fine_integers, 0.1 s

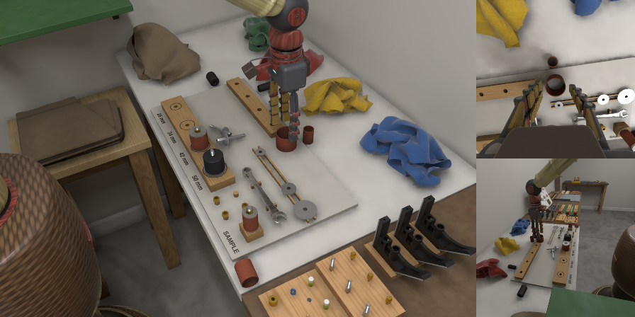R 699 -24 78, 0 0 -100, -11 -99 0, 62. Base. Camera 310 -681 705, 27 67 -69, 90 -43 -7
69890,-2392,7761,31338,-1726,68,6188,0,0,0

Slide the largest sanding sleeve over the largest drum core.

69918,-2377,6050,31353,-1671,39,6190,2,0,1
